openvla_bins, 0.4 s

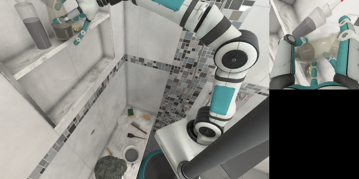R -268 -264 475, -93 32 17, -13 -73 67, 66, tips 0 -42 146, 97 -31 141, 20 32 145, -26 36 146, -94 -30 143. Camera 1400, 3 -68 -74

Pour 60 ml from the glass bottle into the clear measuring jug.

178 133 124 128 128 128 83 128 128 128 127 128 129 128 128 128 128 128 128 129 128 129
